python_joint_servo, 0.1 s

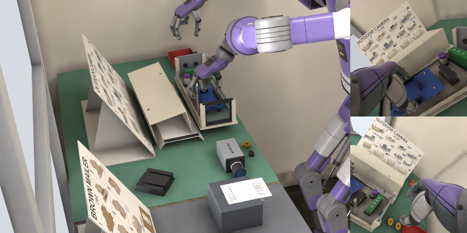R joints 108 82 -85 121 65 -63 45, 474 -328 146, 1 0 -100, 100 -1 1, 49, tips 15 15 125, 24 79 126, 7 79 125, -10 40 66. L joints 117 7 -113 102 51 -74 108, 481 -78 39, 0 0 -100, -100 1 0, 60, tips 15 -10 124, 24 -85 126, 6 -85 125, -10 -42 57. Torso joints 462. Base. Camera 908 1471 959, -17 -83 -53, -97 24 -6
right.servo_j([1.891, 1.439, -1.481, 2.112, 1.127, -1.103, 0.789])
right.gripper.move(0.049)
right.move_thumb(0.015, 0.015, 0.125)
right.move_index(0.024, 0.079, 0.126)
right.move_middle(0.007, 0.079, 0.125)
right.move_ring(-0.010, 0.040, 0.066)
left.servo_j([2.035, 0.122, -1.980, 1.785, 0.882, -1.289, 1.879])
left.gripper.move(0.060)
left.move_thumb(0.015, -0.010, 0.124)
left.move_index(0.024, -0.085, 0.126)
left.move_middle(0.006, -0.085, 0.125)
left.move_ring(-0.010, -0.042, 0.057)
torso.move(0.462)
base.move(0.000, 0.000, 0.000)

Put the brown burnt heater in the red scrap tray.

left.servo_j([2.053, 0.128, -1.963, 1.795, 0.904, -1.300, 1.867])
left.gripper.move(0.045)
left.move_thumb(0.016, -0.022, 0.123)
left.move_index(0.023, -0.080, 0.125)
left.move_middle(0.006, -0.078, 0.124)
left.move_ring(-0.010, -0.042, 0.056)
